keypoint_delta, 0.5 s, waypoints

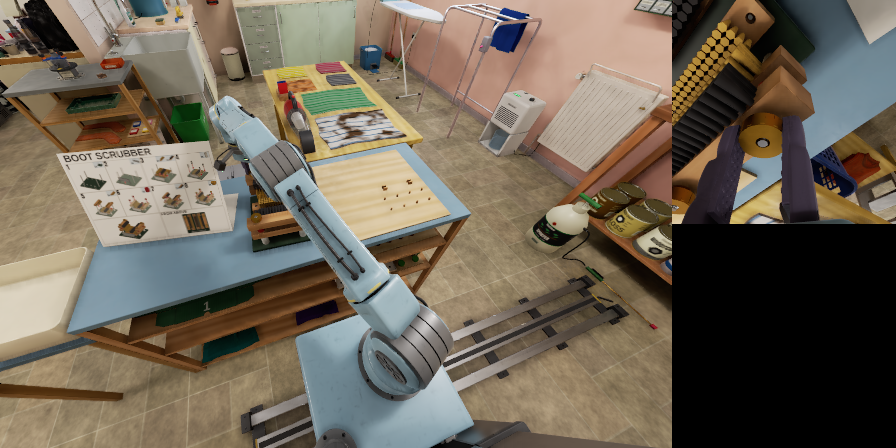R -299 519 644, 0 100 0, -95 0 30, 27. Base. Head -19 52. Camera 666, 0 78 62, 100 0 0

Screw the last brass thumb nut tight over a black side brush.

R501500503508500488491500511 B500500500
